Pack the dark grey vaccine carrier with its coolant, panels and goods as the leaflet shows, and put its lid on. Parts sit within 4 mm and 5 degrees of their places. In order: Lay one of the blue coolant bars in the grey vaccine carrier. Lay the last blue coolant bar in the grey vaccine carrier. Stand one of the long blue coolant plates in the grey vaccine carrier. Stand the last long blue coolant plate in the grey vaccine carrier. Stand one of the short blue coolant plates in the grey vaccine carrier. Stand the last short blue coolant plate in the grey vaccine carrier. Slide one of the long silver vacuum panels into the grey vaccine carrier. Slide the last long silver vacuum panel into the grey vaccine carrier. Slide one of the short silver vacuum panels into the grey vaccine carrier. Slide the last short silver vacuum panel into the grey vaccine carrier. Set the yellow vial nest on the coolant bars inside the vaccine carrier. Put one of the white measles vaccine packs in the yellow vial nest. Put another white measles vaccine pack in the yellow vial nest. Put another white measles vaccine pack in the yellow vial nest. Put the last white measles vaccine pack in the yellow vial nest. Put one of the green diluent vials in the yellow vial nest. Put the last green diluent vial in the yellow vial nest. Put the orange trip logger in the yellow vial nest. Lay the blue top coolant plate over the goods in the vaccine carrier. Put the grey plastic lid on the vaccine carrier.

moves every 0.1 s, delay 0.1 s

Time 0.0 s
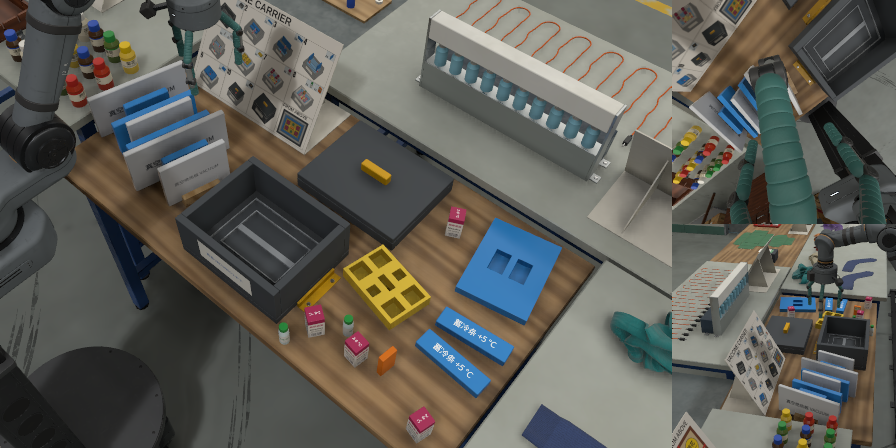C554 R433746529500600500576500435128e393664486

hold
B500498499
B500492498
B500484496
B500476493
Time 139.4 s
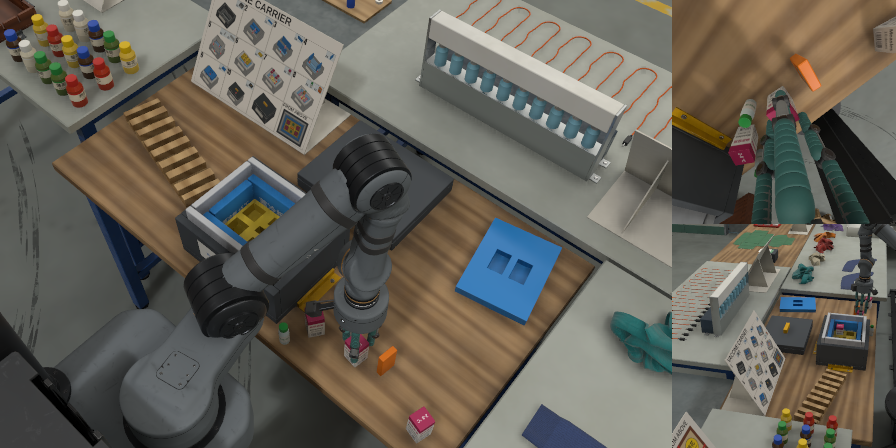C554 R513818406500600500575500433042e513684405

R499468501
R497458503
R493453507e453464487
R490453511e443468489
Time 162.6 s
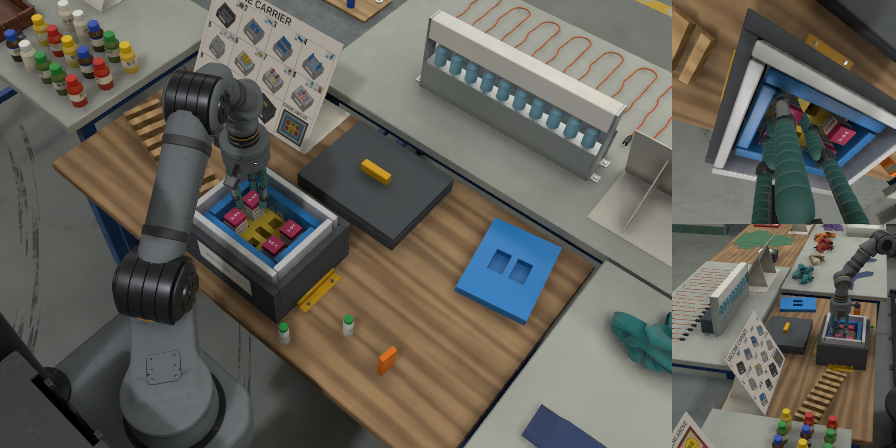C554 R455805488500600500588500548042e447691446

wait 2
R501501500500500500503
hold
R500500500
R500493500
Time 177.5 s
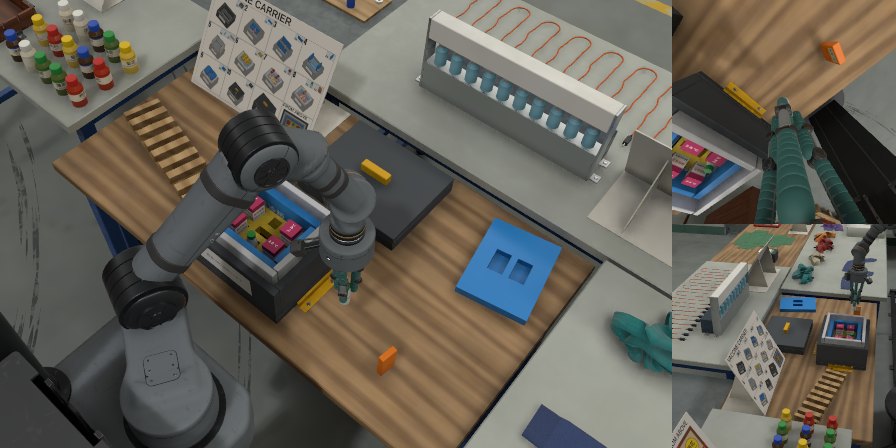C554 R505790428501600501575500434021e470672407

R476468535500511501497
R472477540500514501497
R469485543500514501497
R468492545500513500500e478507519
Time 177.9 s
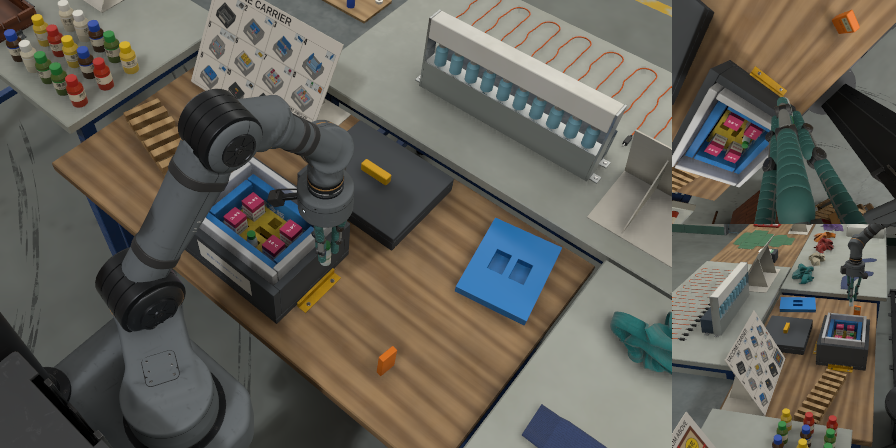C554 R493779444500600500562500422021e459669412

R469498545500513500500e480512521
R468502545500512500500
R468503545501511500500
R469503543501511500500
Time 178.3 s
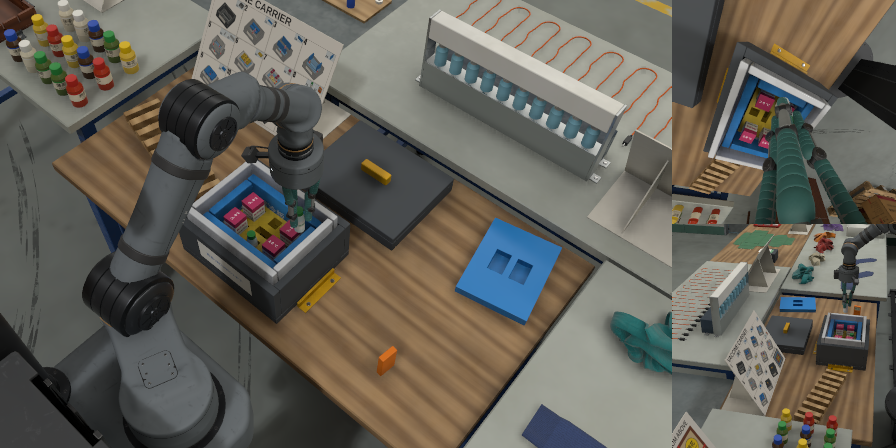C554 R480779463500600499547499412021e452674422

R471502542501511500500
R475502536501509500497
R482502527501507500500
R490501516502504501500
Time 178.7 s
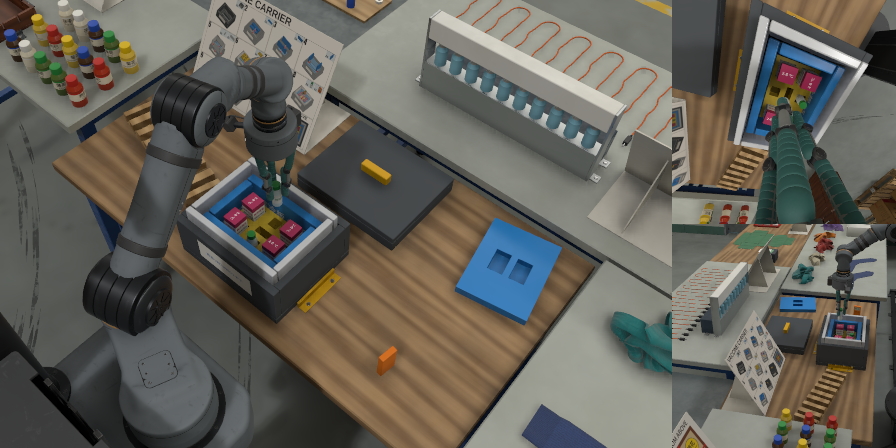C554 R469780478501600499535499406021e447680431

R496500506
hold
R500500499500500500500
hold
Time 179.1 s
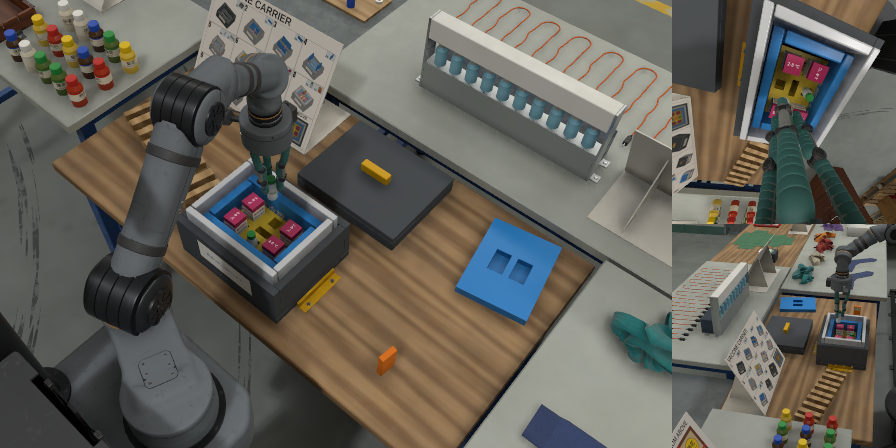C554 R468780480500600501533501406021e447680431

hold
hold
R501509500
R501520501
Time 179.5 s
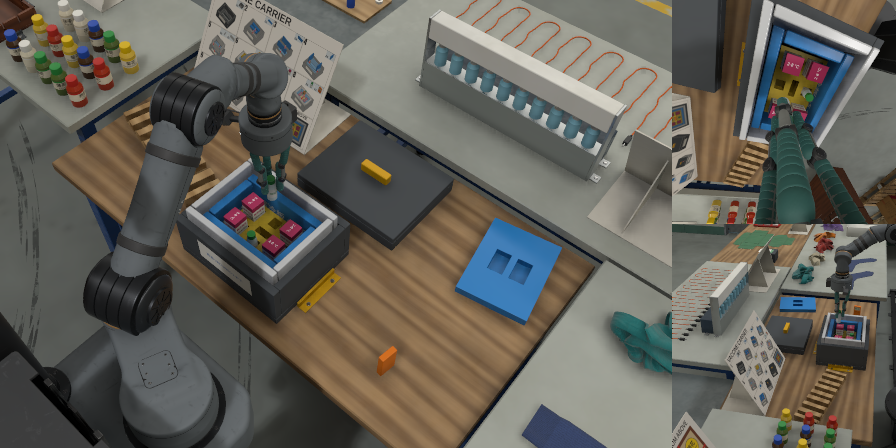C554 R468781480500600500534500406021e447681432

R500531501
R500537501501500500497
R499538500501500500497
R499534499501500500497
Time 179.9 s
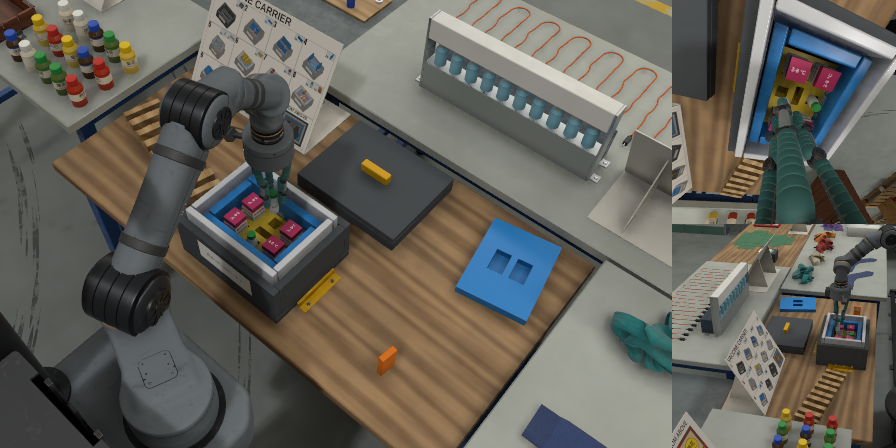C554 R468796480499600500533501406021e449688436

R500526500500500499497
R501517500
R500512500
R500512500
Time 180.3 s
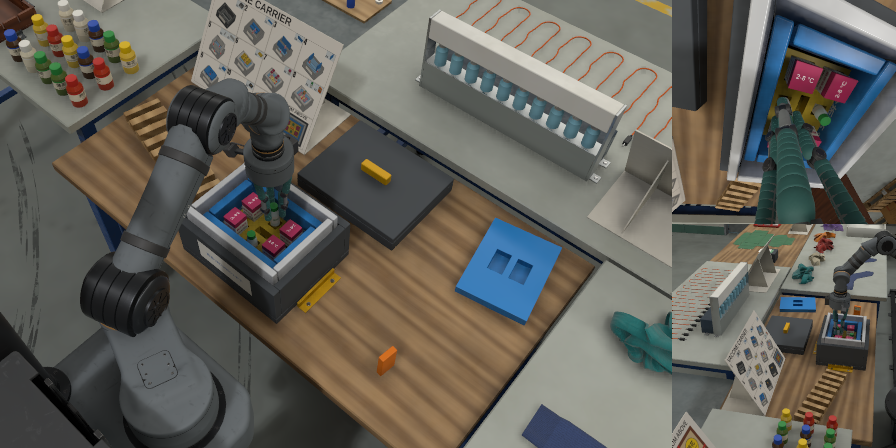C554 R468805480500600500533500406021e449693439

R500511500
R500511500
R500510500
R500508500
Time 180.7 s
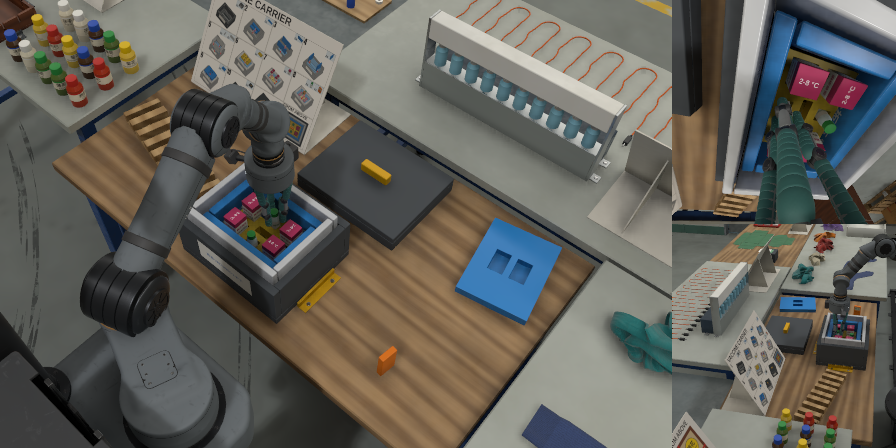C554 R468810480500600500533500406021e450696440

R500505500
hold
hold
R500501500500500500510
R500501500500500500503
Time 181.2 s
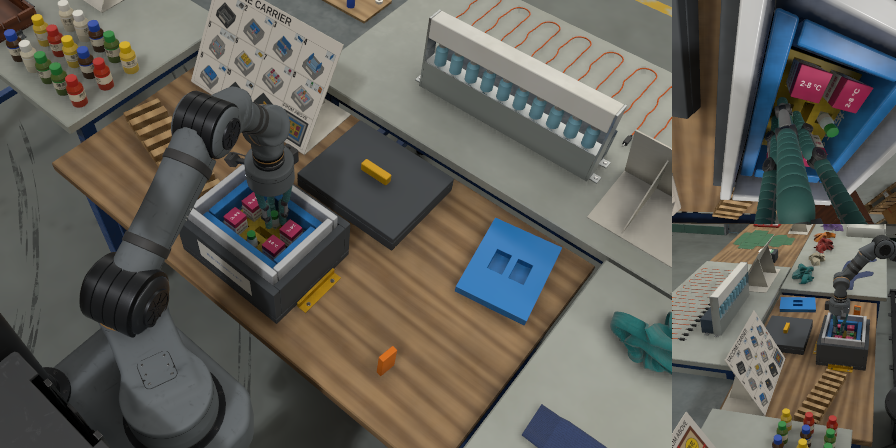C554 R468811480500600500533500406021e450697440

R500496500
R500488500
R500481500e496489493
R500478499e496489493
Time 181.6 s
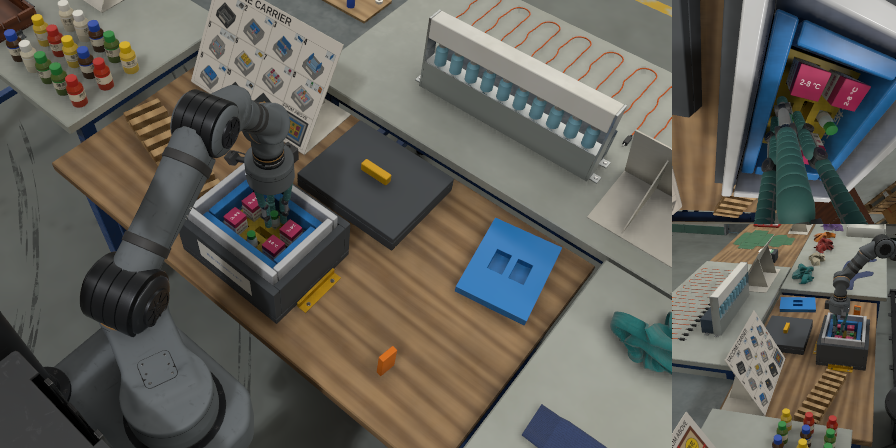C554 R468808480500600501533500406024e449694439

R501473498
R504467494
R510467483500495501503
R518473468500486501500
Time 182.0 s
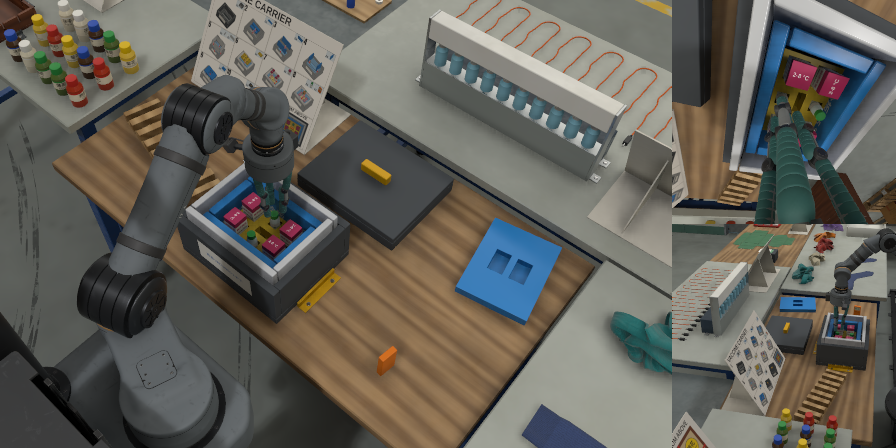C554 R469795478500600501534501406024e449685433

R523483457499481500506
R525492454499480500500
R521497460499483500500
R517499469499487500500
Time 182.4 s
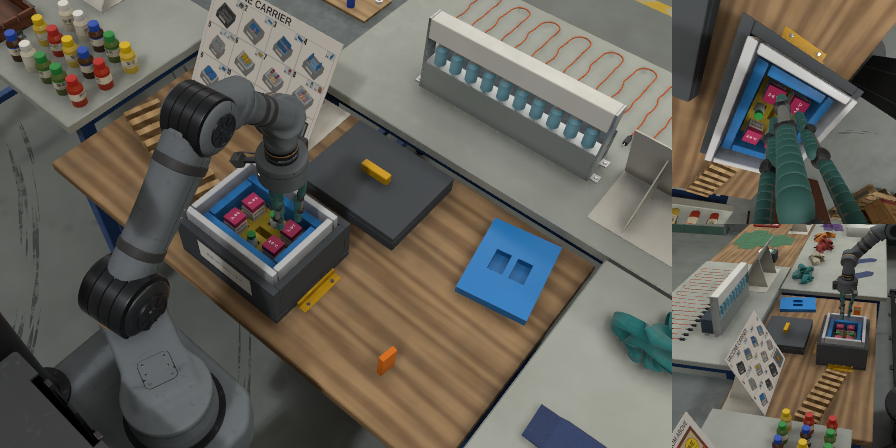C554 R478789461500600501558501418031e453676422

R511499481499492500500
R504500492
hold
R499501500
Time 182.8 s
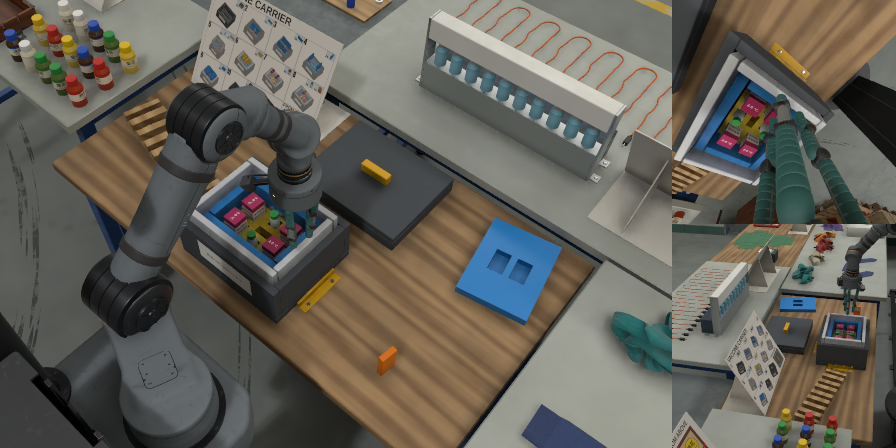C554 R482788454500600501565501424031e455674420

R500500500
B500496500
B500486500
B501471500
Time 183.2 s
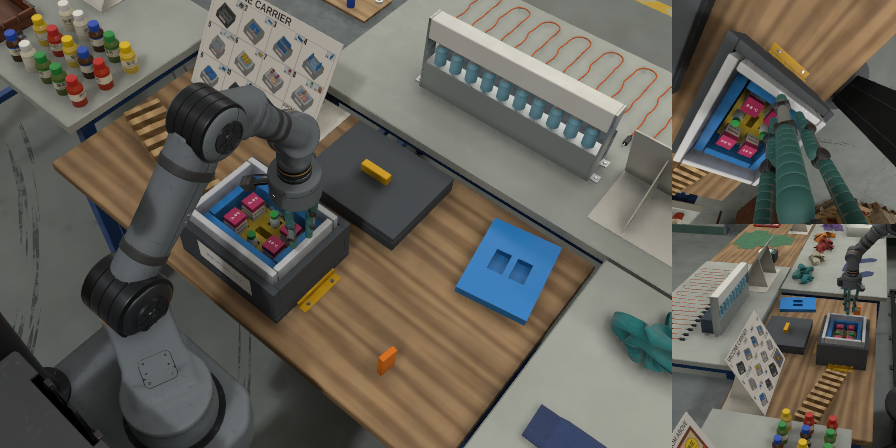C554 R483789453500600500565500424031e457675418

B501457501
B500446501
B500441501
B500441501
